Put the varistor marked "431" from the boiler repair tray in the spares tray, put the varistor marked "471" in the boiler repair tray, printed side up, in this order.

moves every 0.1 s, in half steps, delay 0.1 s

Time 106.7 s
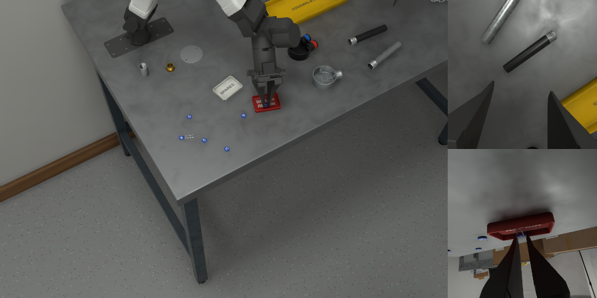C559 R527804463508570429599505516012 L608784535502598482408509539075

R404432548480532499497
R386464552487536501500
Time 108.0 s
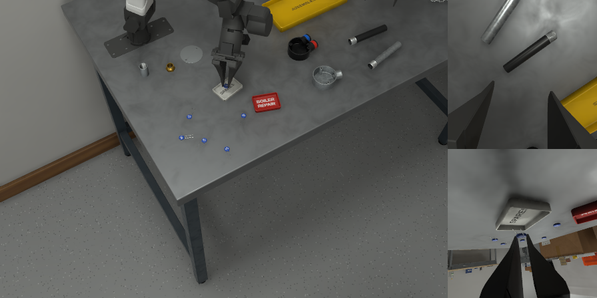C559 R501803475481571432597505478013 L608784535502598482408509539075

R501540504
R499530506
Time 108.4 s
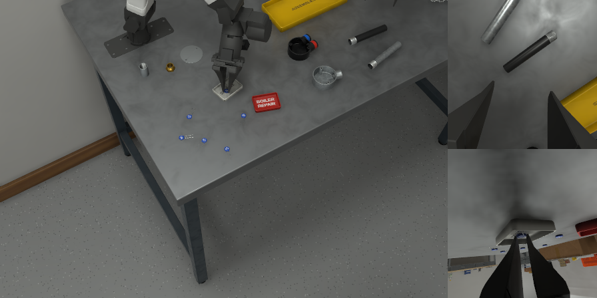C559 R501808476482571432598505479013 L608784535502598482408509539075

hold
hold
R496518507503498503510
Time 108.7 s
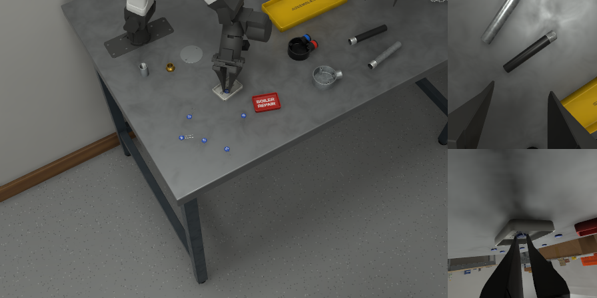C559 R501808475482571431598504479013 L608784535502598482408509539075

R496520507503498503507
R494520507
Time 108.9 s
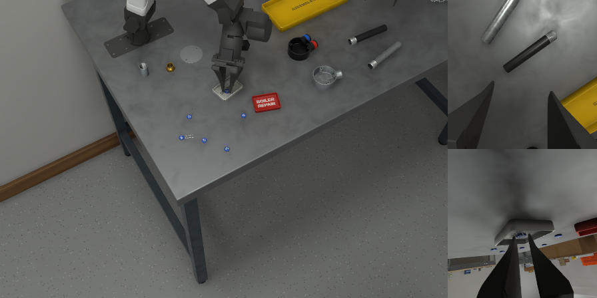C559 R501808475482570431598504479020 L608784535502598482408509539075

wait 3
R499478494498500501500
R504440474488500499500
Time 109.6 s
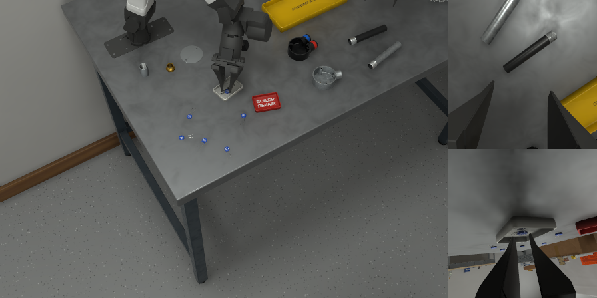C559 R501804473481568429598505479020 L608784535502598482408509539075

R514428394469496499500
R507460380481496503500
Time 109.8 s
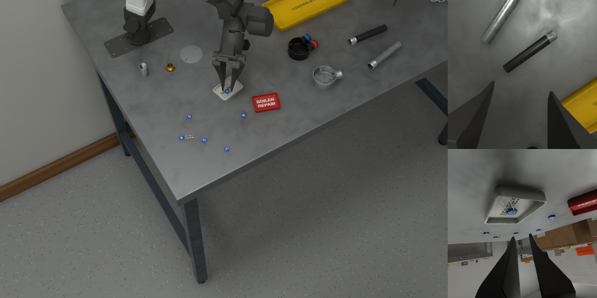C559 R502798469483563424598503480020 L608784535502598482408509539075

R501482369496496501500
R498500364510494500500
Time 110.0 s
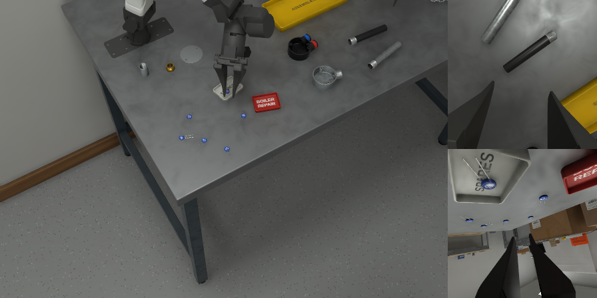C559 R503795459483558420598503482020 L608784535502598482408509539075

R496526373525494498500
R494546391535494498500
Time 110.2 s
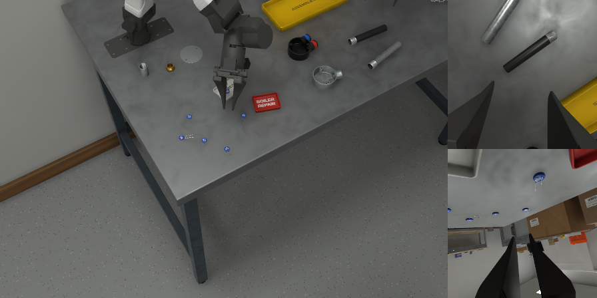C559 R502794446485561422599504483020 L608784535502598482408509539075

R497552421534496496500
R496544448528496496500
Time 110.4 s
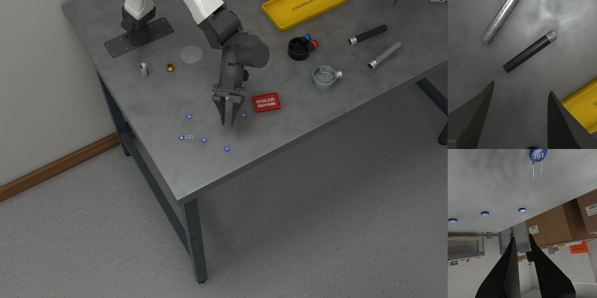C559 R502797439486567427599504485020 L608784535502598482408509539075

R496530472
hold
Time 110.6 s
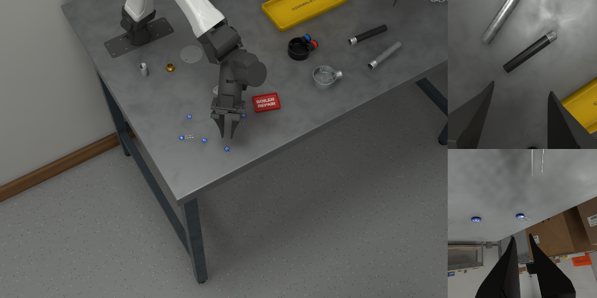C559 R501802433488574434599504486020 L608784535502598482408509539075

R499508494
hold
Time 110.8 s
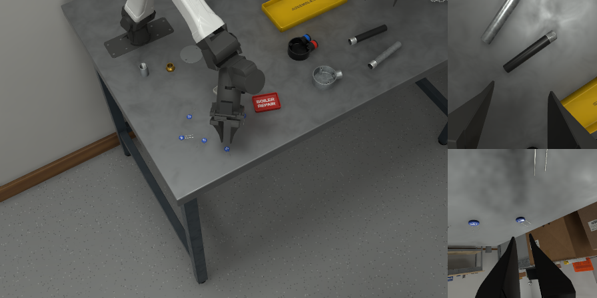C559 R501803433488575435599504487020 L608784535502598482408509539075

R501508496504498501506
R497526497
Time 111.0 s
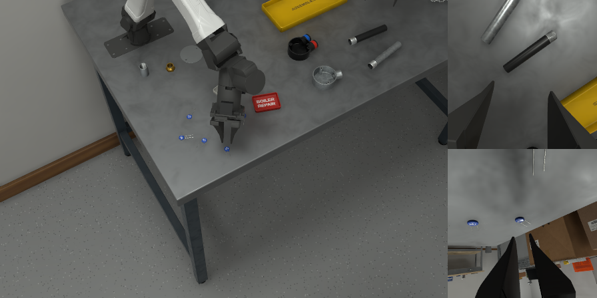C559 R501802432488575434599504487020 L608784535502598482408509539075

R492546498
R493552496504500501500
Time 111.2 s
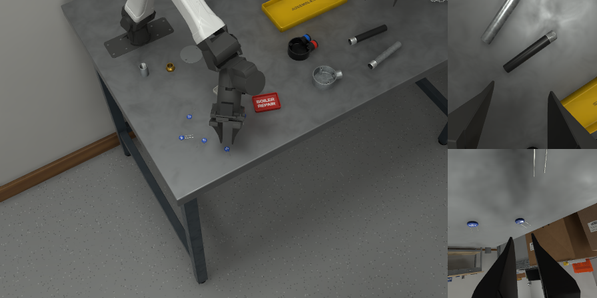C559 R501804432488575435599505487026 L608784535502598482408509539075

R492550498
R492540498
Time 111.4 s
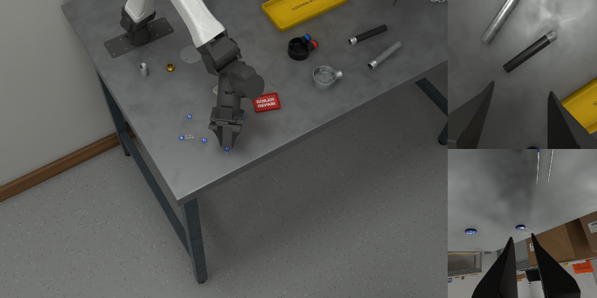C559 R501807431488575435599504487026 L608784535502598482408509539075

R493532502
R493524502
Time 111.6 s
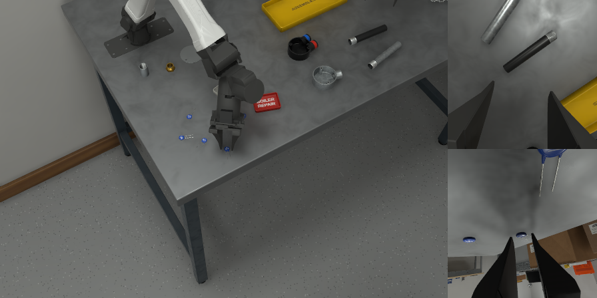C559 R501809431488575435599504487026 L608784535502598482408509539075

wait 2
R493524502503500503485
hold
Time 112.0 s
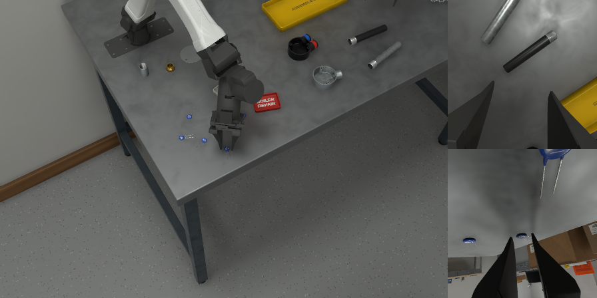C559 R501809431488575435599504487026 L608784535502598482408509539075

hold
R493524502503500503497
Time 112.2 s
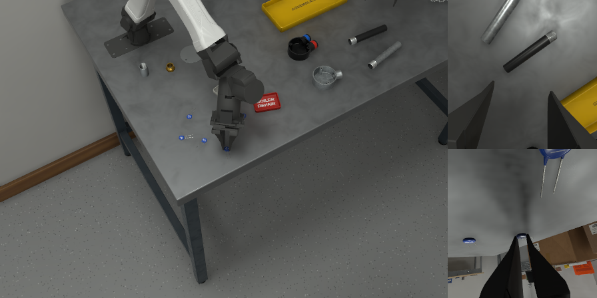C559 R501809431488575435599504487013 L608784535502598482408509539075

hold
R493524504503500503497
R493524504503500503497
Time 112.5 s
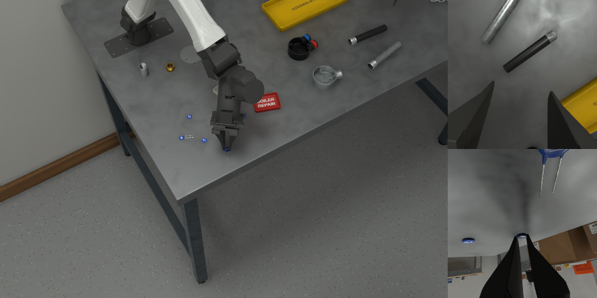C559 R501809431488575435599504487013 L608784535502598482408509539075

R491524504505500503497
R490524506505500503497
R492524506505500503497
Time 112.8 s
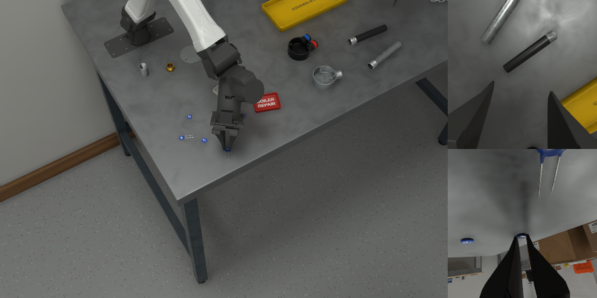C559 R501809430489575434599504487013 L608784535502598482408509539075

hold
R494504507501496502500
R502466507493490502497
R517434525484472500500
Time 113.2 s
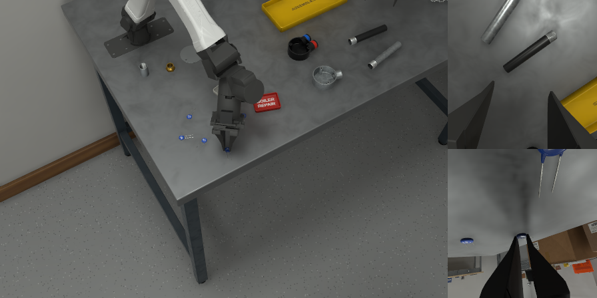C559 R502808431489574434599504489013 L608784535502598482408509539075

R541412549472448495500
R564412575465426491500
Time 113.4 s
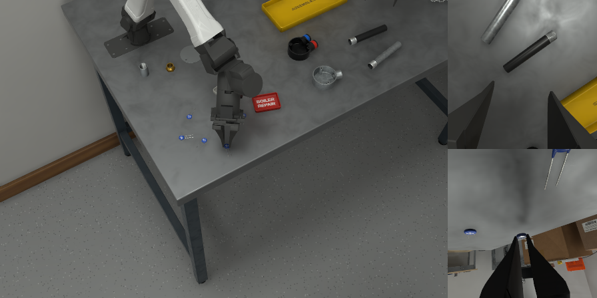C559 R502804433494572430600505496013 L608784535502598482408509539075

R574430592464416489497
R574454601473414491497
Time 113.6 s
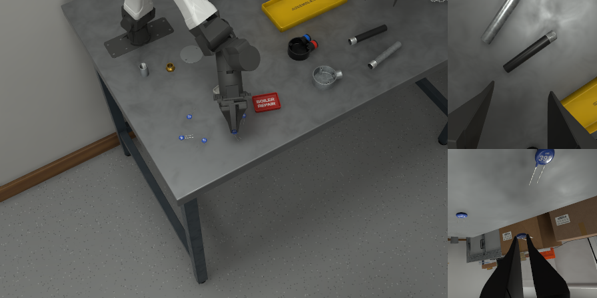C559 R509797439513564424598502518012 L608784535502598482408509539075

R577472605492414498497
R578498602510416509500
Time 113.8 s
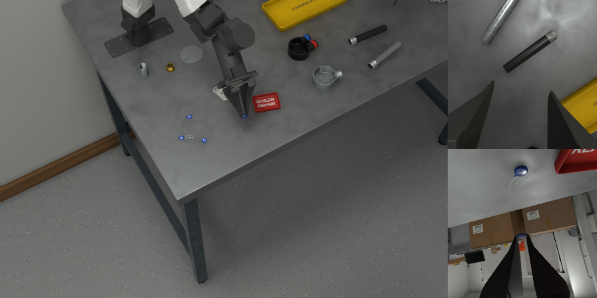C559 R517793450538558428588503548012 L608784535502598482408509539075

R573532598525418523497
R555552586528430529497
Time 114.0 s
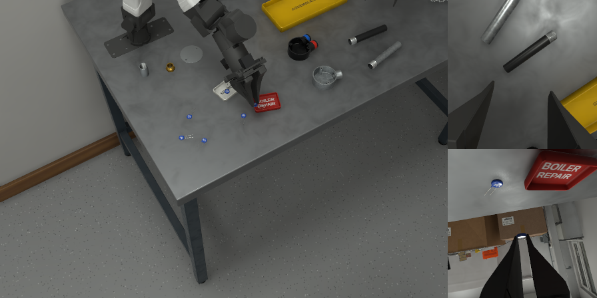C559 R522794456548562438577503563013 L608784535502598482408509539075

R543548558524448527500
R528536536516468518500
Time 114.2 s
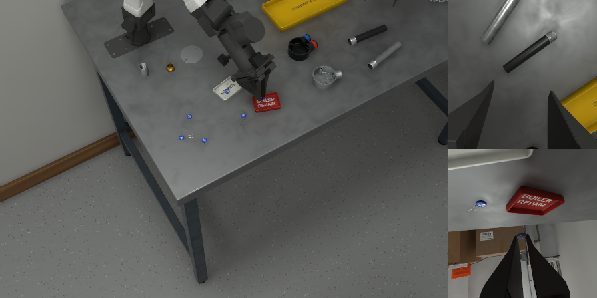C559 R527800464553573457560503580013 L608784535502598482408509539075

hold
R508510508503492505500
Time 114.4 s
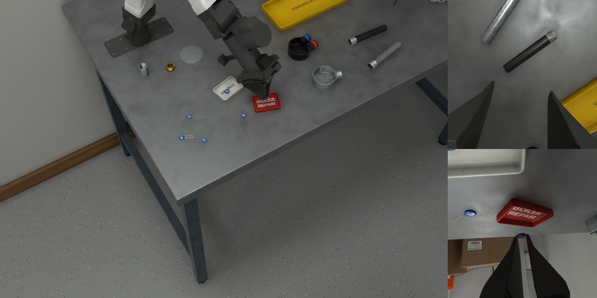C559 R528802466553576462556503583013 L608784535502598482408509539075

hold
hold
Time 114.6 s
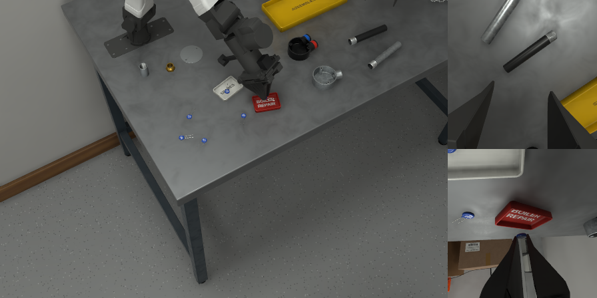C559 R528802466553576462555503583013 L608784535502598482408509539075

R501524504501498502500
R499544504501500504500
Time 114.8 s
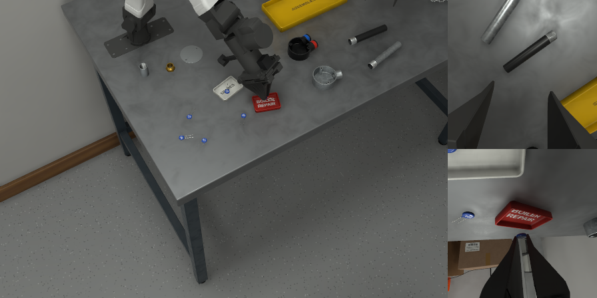C559 R528802466552576462556503583012 L608784535502598482408509539075

R499550506
R498548510
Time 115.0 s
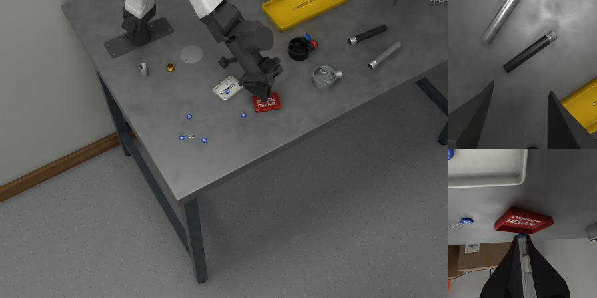C559 R528805466552577462556503583013 L608784535502598482408509539075

R498536510
R498528508
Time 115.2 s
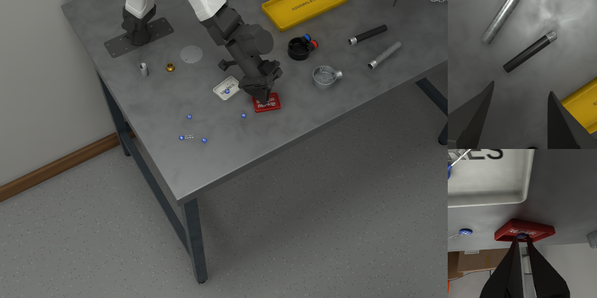C559 R528808466552577462555504583012 L608784535502598482408509539075

hold
hold
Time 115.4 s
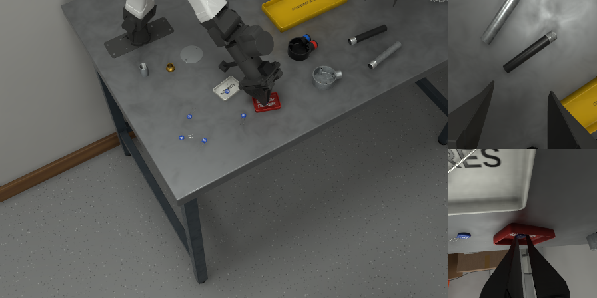C559 R528809466552576462555504583012 L608784535502598482408509539075

hold
R494518507503500503510
R494518507503500503507
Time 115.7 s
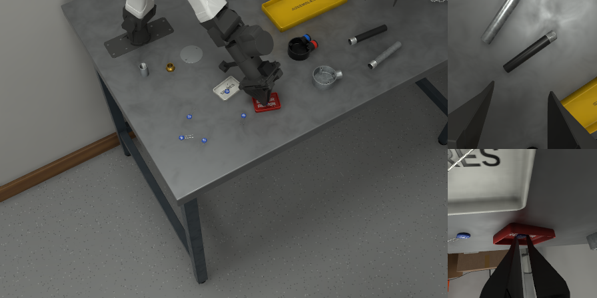C559 R528808466553576462555504583014 L608784535502598482408509539075

hold
hold
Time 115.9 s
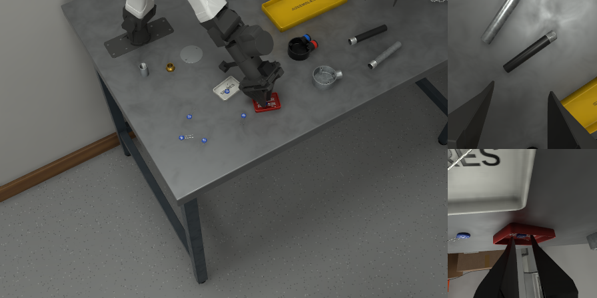C559 R528808466553576462555503583020 L608784535502598482408509539075

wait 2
R497480505498500500500
R497440505494500492500
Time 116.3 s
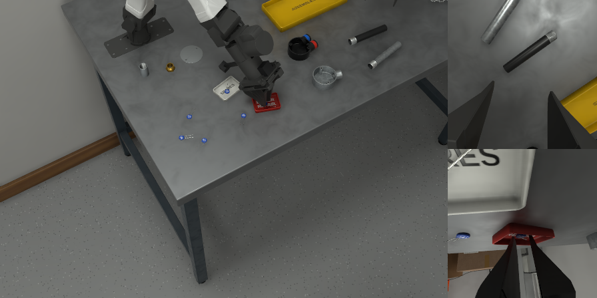C559 R529808466553576462555504583020 L608784535502598482408509539075

R486396517488500481500
R474370529480500470500
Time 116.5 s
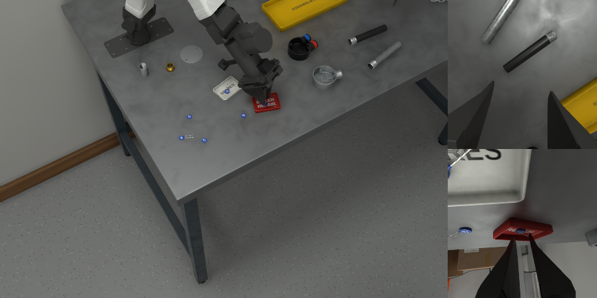C559 R528804466554575461555504583019 L608784535502598482408509539075

R452376544479500468500
R434404552482502473500
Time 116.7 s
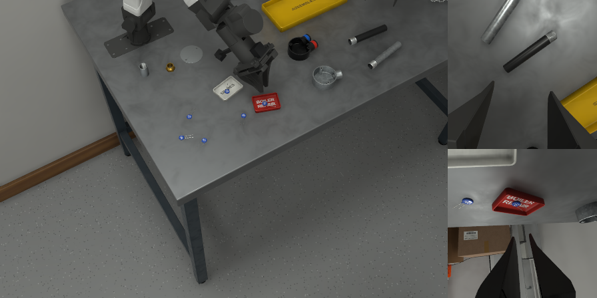C559 R525789469563564455556504583019 L608784535502598482408509539075

R428444550491502485500
R436474542499502498500
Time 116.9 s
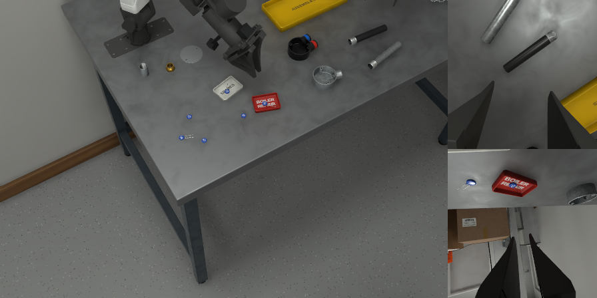C559 R519782474567557452556503583019 L608784535502598482408509539075

R456496528
hold
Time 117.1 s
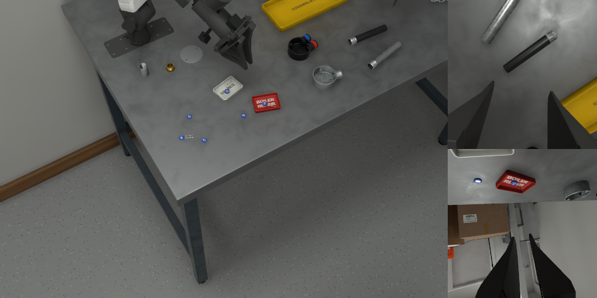C559 R515781476566558452556504583019 L608784535502598482408509539075

hold
R492504506
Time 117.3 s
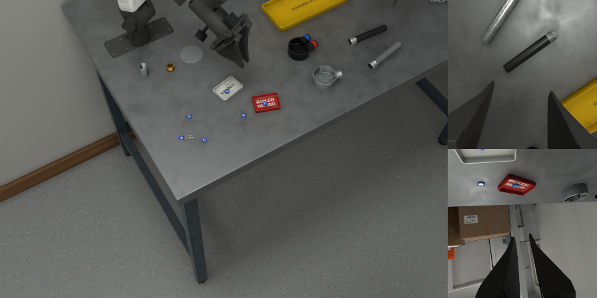C559 R515781476566558453556504583019 L608784535502598482408509539075

R492504506503500503540
R493504504501500502540
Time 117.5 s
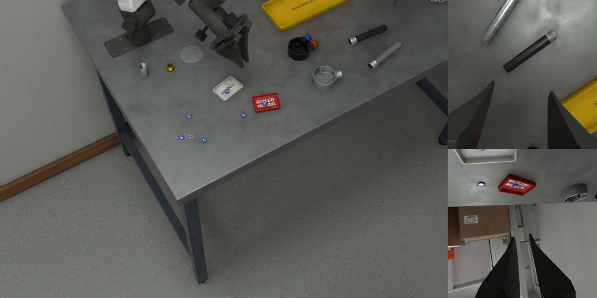C559 R514781476566558453556504583019 L608784535502598482408509539075

R495504505501500502540
R495502503502500500528
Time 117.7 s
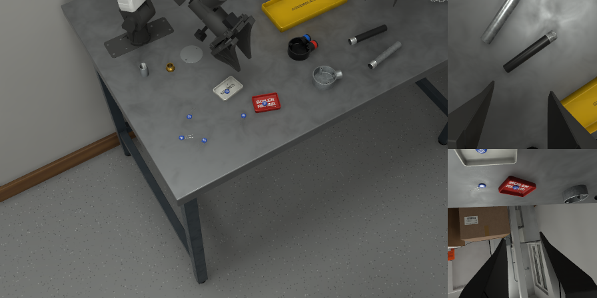C559 R514782477566559453556504583058 L608784535502598482408509539075

R495502503
hold
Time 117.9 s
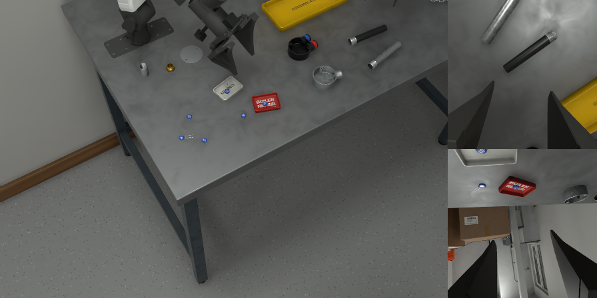C559 R514782477566559453556503583075 L608784535502598482408509539075

hold
hold
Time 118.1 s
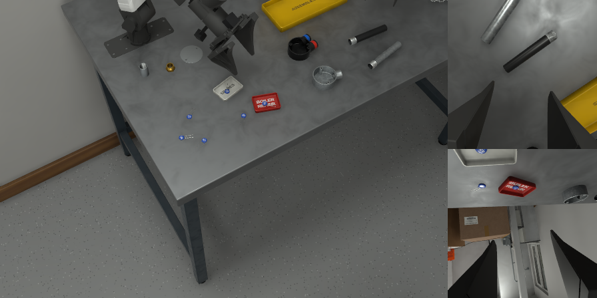C559 R514782477566559453556503583075 L608784535502598482408509539075

hold
hold
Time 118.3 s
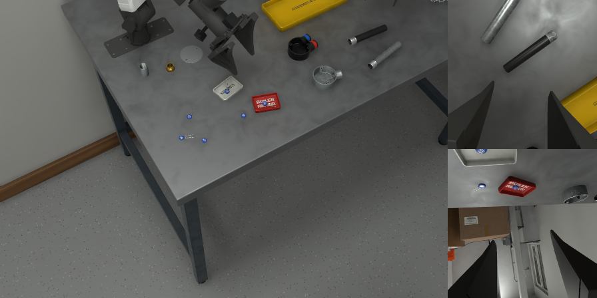C559 R514782477566559453556503583075 L608784535502598482408509539075

hold
hold
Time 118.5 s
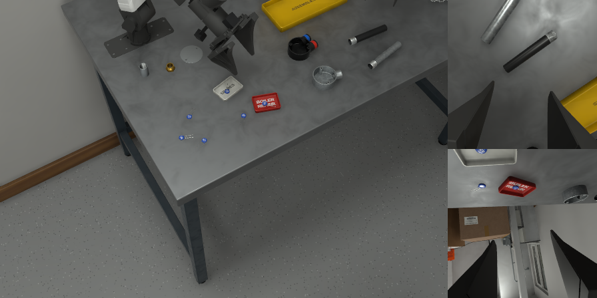C559 R514782477566559453556503583075 L608784535502598482408509539075

done
